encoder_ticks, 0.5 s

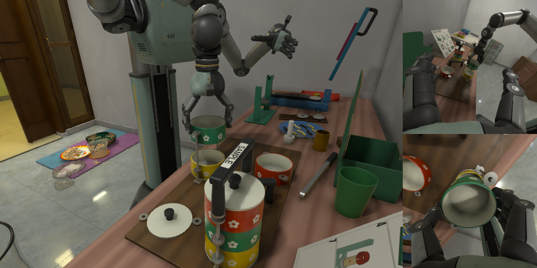R joints 117 38 -125 113 -66 13 -73, 490 -212 875, -1 0 -100, -59 -81 1, 96, tips 0 -59 145, 23 49 147, 0 55 146, -23 52 147. L joints -3 39 30 130 -70 27 166, 437 190 1062, 36 -93 -7, -89 -36 28, 126, tips 0 76 145, 23 -74 147, 0 -74 147, -23 -74 147. Torso joints 660. Camera 904 -617 1107, -67 62 -41, 69 73 -2
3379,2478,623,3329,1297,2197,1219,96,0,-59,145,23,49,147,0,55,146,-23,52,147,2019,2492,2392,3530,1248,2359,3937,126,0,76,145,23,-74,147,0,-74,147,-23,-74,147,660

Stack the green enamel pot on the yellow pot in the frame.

3315,2467,602,3309,1339,2139,1212,82,0,-40,146,23,42,147,0,39,147,-23,40,147,2020,2493,2393,3531,1248,2359,3939,126,0,76,145,23,-74,147,0,-74,147,-23,-74,147,660
